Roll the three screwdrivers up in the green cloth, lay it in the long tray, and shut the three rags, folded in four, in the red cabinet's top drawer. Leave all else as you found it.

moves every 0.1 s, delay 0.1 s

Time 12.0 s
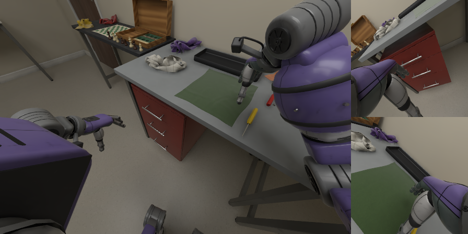C551 R555561330500600500540500592096t515488623i521606624m504606625r487607622e580561261 L436603310500600500460500409096t515512623i521394624m504394625r487393622e382559227 E524551

hold
E491498
E468494
E435488
E401482
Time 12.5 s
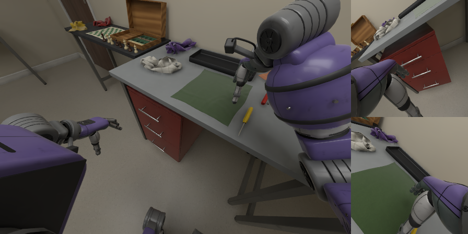C550 R548561333500600500534500594096t515488623i521606624m504606625r487607622e578561266 L431603305500600500466500406096t515512623i521394624m504394625r487393622e383560219 E520550

E375477
E360474
E359473
E373476
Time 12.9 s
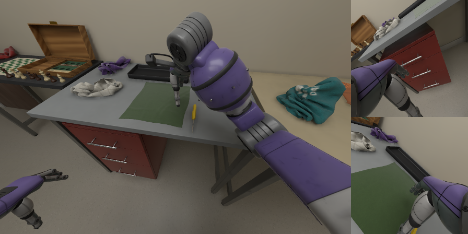C545 R491563343500600500483500599096t515488623i521606624m504606625r487607622e550563299 L403605260500600500517500401096t515512623i521394624m504394625r487393622e404562162 E490545

E400481
E436488
hold
hold
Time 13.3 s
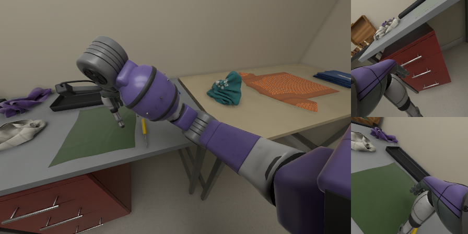C540 R446565329500600500445500584096t515488623i521606624m504606625r487607622e517565313 L399607218500600500555500416096t515512623i521394624m504394625r487393622e439563128 E466540

hold
hold
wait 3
R500497500 L500498500
R500492500e497496496 L500493500e501496500
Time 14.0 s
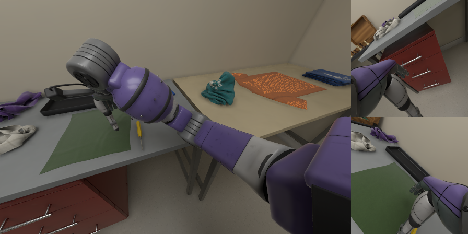C540 R444565328500600500443500582096t515488623i521606624m504606625r487607622e515565313 L399607216500600500557500418096t515512623i521394624m504394625r487393622e442563127 E465540

R500486500e497491493 L500487500e501491500
R500482499e498486493 L500482500e500487500
R500478500e497482494 L500478500500500500500e499484500
R500473500e496479494 L500473501e498482500
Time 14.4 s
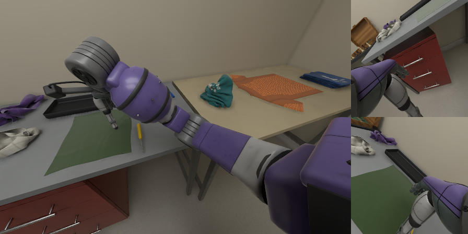C540 R443564329500600500443500582096t515488623i521606624m504606625r487607622e513567312 L398607217500600500557500418096t515512623i521394624m504394625r487393622e441566128 E465540

R500473500501500500500e496478495 L500473501e498482500
R500476500e498479496 L500476500e498483500
R500478500e499480496 L499478500e499483500
R500479500e499480496 L499479500e499482500
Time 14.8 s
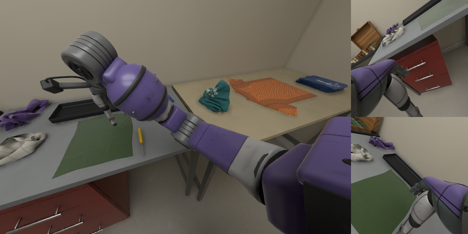C540 R442562330500600501443499582096t515488623i521606624m504606625r487607622e511567312 L397605219500600500557500418096t515512623i521394624m504394625r487393622e439567130 E465540

R500478500e499480496 L500479500e499482500
R500477500e499479496 L500478500500500500500e499482500
R500477500e499479496 L500477500e499482500
R500480500e500480496 L500479500e500483500
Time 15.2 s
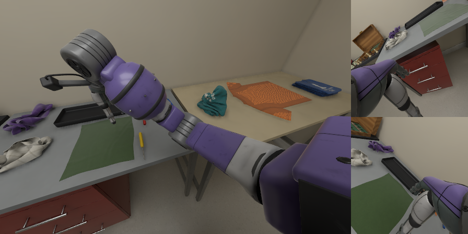C540 R441561332500600501443499582096t515488623i521606624m504606625r487607622e509567312 L395604220500600501557501418096t515512623i521394624m504394625r487393622e437569131 E465540

R500480500e500480496 L500480501e500483500
R500477500e500478496 L500478501e499482500
R500477500e500478496 L500478500e500482500
R500477500e500478495 L500478500500500500500e500481500
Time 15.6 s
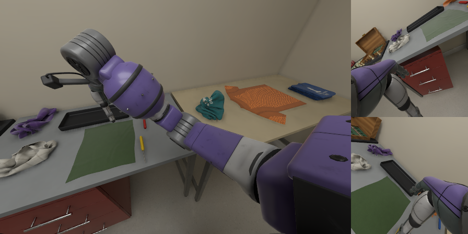C540 R440561334500600501443499582096t515488623i521606624m504606625r487607622e507567312 L394604222499600501557501418096t515512623i521394624m504394625r487393622e435571134 E465540

R500478500e500478494 L500478500e500481500
R500479500e501478494 L500478500e500481500
R500480500e502479493 L500479500e500482500
R500482500e502479492 L500481499e501482500
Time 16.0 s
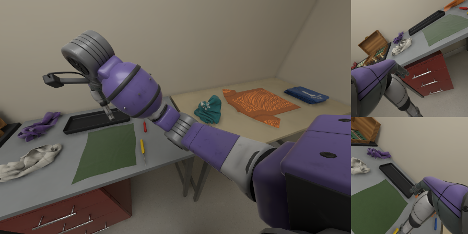C540 R438562337500600501443499582096t515488623i521606624m504606625r487607622e506568312 L392605225499600501557501418096t515512623i521394624m504394625r487393622e433573136 E465540

R500489500e504483490 L500487499e502484500
R500496500499500500500e502491492 L501494499e502490500
R499501500e500499495 Le501497500
Re498503498
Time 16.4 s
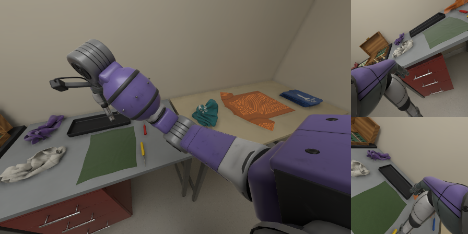C540 R436567339500600500443500582096t515488623i521606624m504606625r487607622e505569311 L391609227500600500557500418096t515512623i521394624m504394625r487393622e432575139 E465540

L499498501500500500500
hold
hold
B501500499
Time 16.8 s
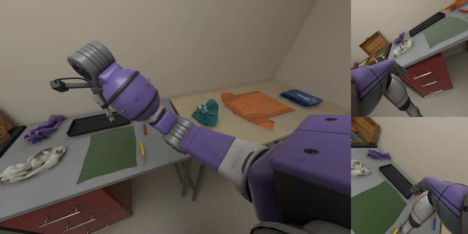C540 R436567339500600500443500582096t515488623i521606624m504606625r487607622e504569311 L391609227500600500557500418096t515512623i521394624m504394625r487393622e432575139 E465540

B508501495
L500500500 B520503488
B533505480
R497502504 B544507474
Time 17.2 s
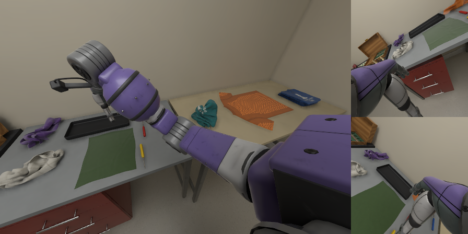C540 R435566339499600500443499582096t515488623i521606624m504606625r487607622e504569310 L390608227500600501557501418096t515512623i521394624m504394625r487393622e433575138 E465540

B553508469
B560508464
B563508461
B566508460
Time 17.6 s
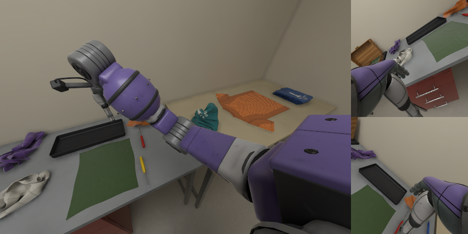C540 R436566339500600500443500582096t515488623i521606624m504606625r487607622e505569308 L391609227500600500557500418096t515512623i521394624m504394625r487393622e435575136 E465540

B564508462
B560508464
B554507467
B544506473
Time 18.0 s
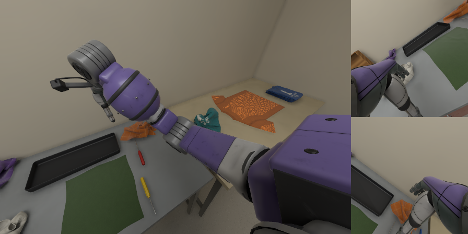C540 R436567339500600500443500582096t515488623i521606624m504606625r487607622e506569308 L391609227500600500557500418096t515512623i521394624m504394625r487393622e435575136 E465540

B535505479
B523504485
B511502493
hold
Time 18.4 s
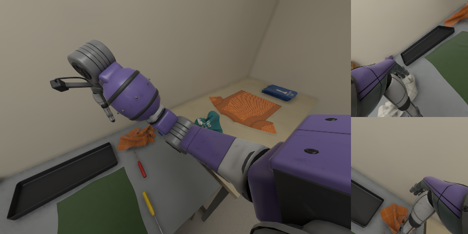C540 R436567339500600500443500582096t515488623i521606624m504606625r487607622e505569310 L391609227500600500557500418096t515512623i521394624m504394625r487393622e433574138 E465540

hold
hold
hold
L499500501
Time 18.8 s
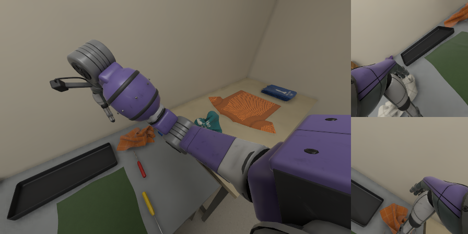C540 R436566339500600500443500582096t515488623i521606624m504606625r487607622e504569311 L391609227500600500557500418096t515512623i521394624m504394625r487393622e432575139 E465540

hold
hold
L500500500 E505503
E527513
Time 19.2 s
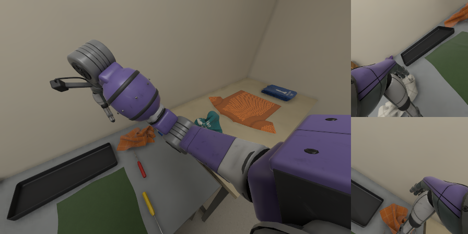C540 R436566339500600500443500582096t515488623i521606624m504606625r487607622e504569311 L391608227500600500557500418096t515512623i521394624m504394625r487393622e432575139 E465540

E558529
E587544
E601551
E592546
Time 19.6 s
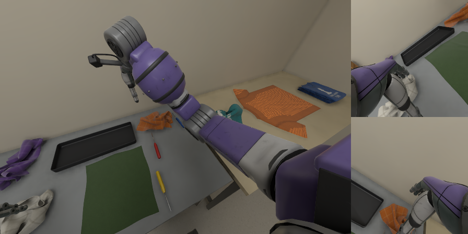C547 R465564353500600500465500594096t515488623i521606624m504606625r487607622e524566308 L394606255500600500535500406096t515512623i521394624m504394625r487393622e412572160 E479547

E564531
hold
hold
hold
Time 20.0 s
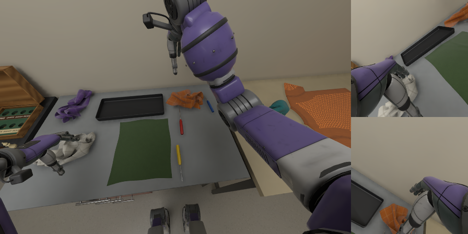C555 R499561359500600500491500600096t515488623i521606624m504606625r487607622e544564301 L404603284500600500509500400096t515512623i521394624m504394625r487393622e396569187 E495555

hold
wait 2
R507503500500496500500t500501501i500499501m500498500r500498500e513501500
R515506500501491499500t500507501i500493501m500493500r500493500e528501499
R524510500501487498500t500511501i500488501m500488500r500488500e541501497
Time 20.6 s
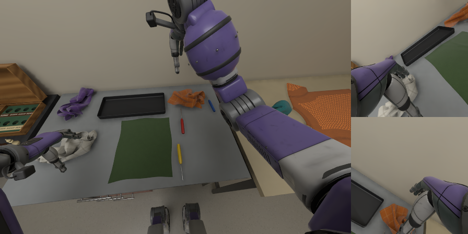C555 R501562359500600500490500599096t515488623i521605624m504606625r487606622e547564300 L405603285500600500508500400096t515512623i521394624m504394625r487393622e396569188 E495555

R527513500501484499500t500515501i500486501m500488500r500488500e542503494
R527515500501483499500t500513500i500488500m500488500r500488500e536507490
R527515500501483499500t500512500i500489500m500488500r500488500
R527515500501483498500t500513500i500490500m500488500r500488500
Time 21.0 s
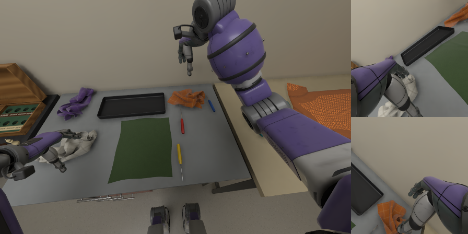C555 R511567359502600502468498595071t515504625i521589626m504591625r488591622e563565298 L405603285500600500508500400096t515512623i521394624m504394625r487393622e396569188 E495555

R526517500501483498500t500513500i500489500m500488500r500488500
R525517500501483499500t500501500i500497500m500496500r500494500
R524518500501484499500t500506499i500496499m500498499r500494500
R523518500501484498500t500499500i500497500m500498500r500498500
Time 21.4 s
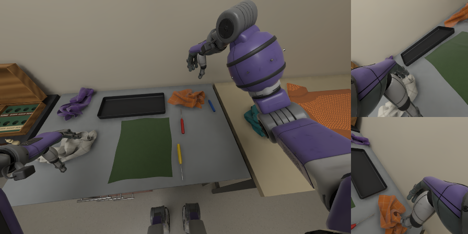C555 R523574360504600505445498584045t515517624i521577626m504577625r488577622e574569292 L405603285500600500508500400096t515512623i521394624m504394625r487393622e396569188 E495555

R522519500501483498500t500503500i500495500m500495500r500497500
R521519500501483498500t500503500e511505489
R520520500501483498500t500508499i500496499m500499500e508506490
R519521500501483498500t501518496i500491498m500496499
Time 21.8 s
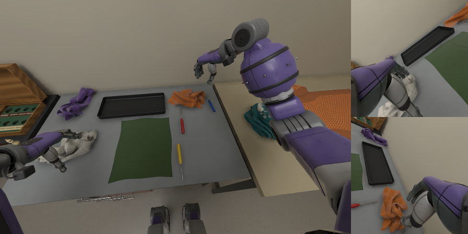C555 R532582360505600508426498568039t515519624i521573625m504574625r488574622e582571287 L405603285500600500508500400096t515512623i521394624m504394625r487393622e396569188 E495555

R518521501501484498500t500501500i500499500m500499500
R517521500501483499500t500494501i500503501
R516522500501483499500i500505501
R515523500501483499500
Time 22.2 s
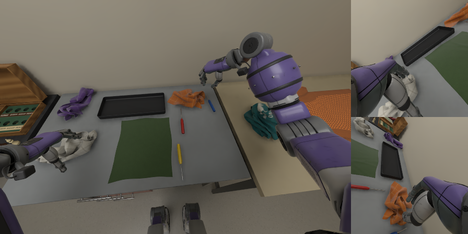C555 R540591360505599511412499547031t515525624i521570625m504572625r488573622e585571284 L405603285500600500508500400096t515512623i521394624m504394625r487393622e396569188 E495555

R515523500501483499500
R515525500501483500500
R514527501501483500500
R513527501501483500500
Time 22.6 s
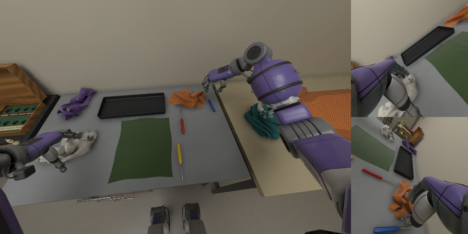C555 R546601360503599513403499523036t515521624i521572625m504572625r488573622e586571283 L405603285500600500508500400096t515512623i521394624m504394625r487393622e396569188 E495555

R512527500501483499500
R511528500501483499500
R510528501501484499500
R508523500501487500500
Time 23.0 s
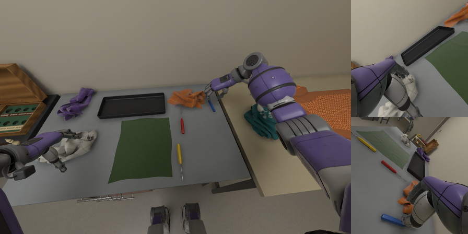C555 R551613360499599515400499498036t515521624i521572625m504572625r488573622e584571285 L405603285500600500508500400096t515512623i521394624m504394625r487393622e396569188 E495555

R506516500501490500500
R502509500500494499500
R501503500500498499500
R500500500
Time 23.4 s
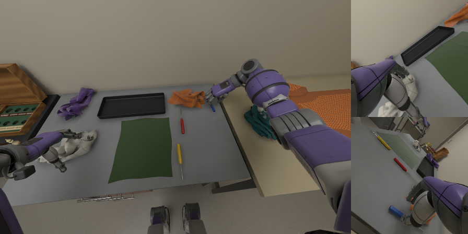C555 R554620360497599515401500483036t515521624i521572625m504572625r488573622e581569288 L405603285500600500508500400096t515512623i521394624m504394625r487393622e396569188 E495555

hold
R500501501
R500504501
R500508501
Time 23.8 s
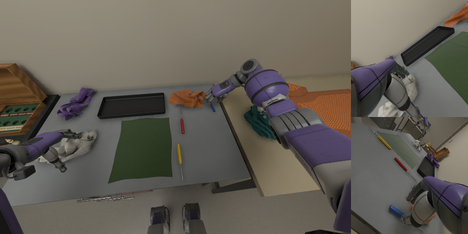C555 R554621360497599516401500483036t515521624i521572625m504572625r488573622e581569288 L405603285500600500508500400096t515512623i521394624m504394625r487393622e396569188 E495555

R500512502
R501515503500499500500
R501516504
R501516504
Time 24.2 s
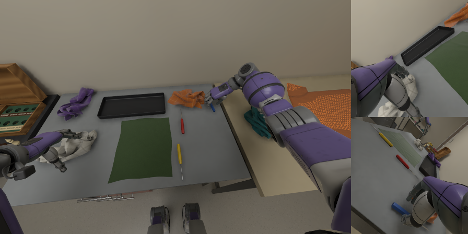C555 R554626361497599515402500482036t515521624i521572625m504572625r488573622e578569290 L405603285500600500508500400096t515512623i521394624m504394625r487393622e396569188 E495555

R500513502500499500500
R500510501
hold
hold
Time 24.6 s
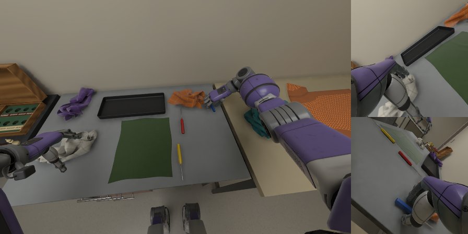C555 R554631362497599515402499481036t515521624i521572625m504572625r488573622e575568293 L405603285500600500508500400096t515512623i521394624m504394625r487393622e396569188 E495555

hold
Rt500505500i500496500m500495500r500495500
hold
Ri500496500m500495500r500495500
Rt500503500i500495500m500495500r500495500
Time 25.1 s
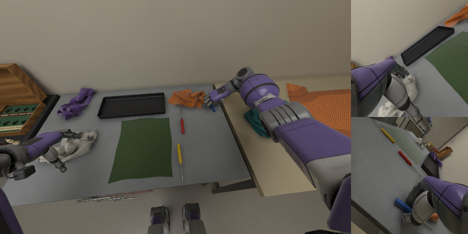C555 R554631362497599515402500481028t515525624i521569625m504568625r488569622e574568293 L405603285500600500508500400096t515512623i521394624m504394625r487393622e396569188 E495555

Rt500503500m500495500r500495500
Rt500503500i500495500m500495500r500495500
R501502500t500503500i500495500m500495500r500495500
Rt500503500i500494500m500495500r500495500
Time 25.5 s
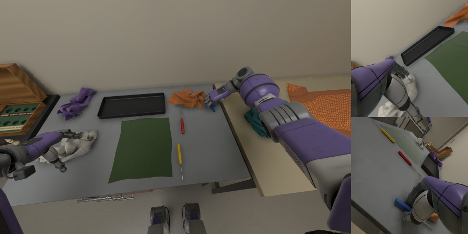C555 R554631362497599515402500481020t515529624i521566626m504562625r488563622e574568293 L405603285500600500508500400096t515512623i521394624m504394625r487393622e396569188 E495555

Rt500503500i500494499m500495500r500494500
Rt499504500i500493499m500495500r500494500
Rt499499500i500494500m500499500r500494500
Rm500501500r500495500
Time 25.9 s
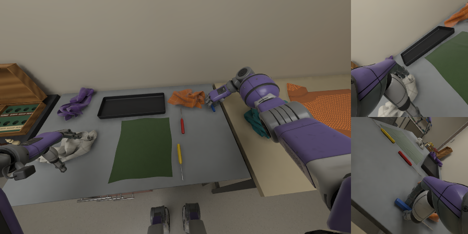C555 R554631362497599515402500481013t515531624i521559625m504557626r488555622e574568293 L405603285500600500508500400096t515512623i521394624m504394625r487393622e396569188 E495555

Rt500507498i500498499m500498499r500498500
Rt501510498m500497499
Ri500498498m500496499
Ri500497499r500498499
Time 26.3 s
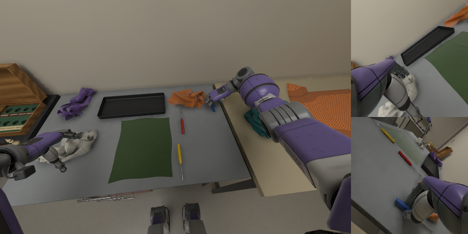C555 R554631362497599515402500481011t515532624i521559625m504557625r487553622e574568293 L405603285500600500508500400096t515512623i521394624m504394625r487393622e396569188 E495555

Ri500496499
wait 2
R500496500
R500489499
R500482498
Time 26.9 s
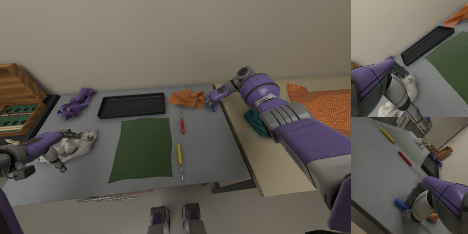C555 R554629362497599515402500481007t516534624i521558625m504555625r487551621e575568292 L405603285500600500508500400096t515512623i521394624m504394625r487393622e396569188 E495555

R499479497500501500500t500504499i500498499m500498499
R497478496500505500500t500503499i500498499
R494479493500509500500t499496502i500501501m500499501
R489478490500513500500t499499502i500500502m500498501
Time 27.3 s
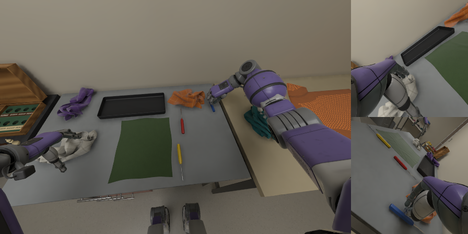C555 R553621361498599516401500486000t516540622i521554624m504553624r487551621e580569289 L405603285500600500508500400096t515512623i521394624m504394625r487393622e396569188 E495555

R483478486500516500500i500499502m500498501
R478479483500517501500t500504500i500495500
R484487488500512501500t500505500
R493495495t500503499i500496499m500498499
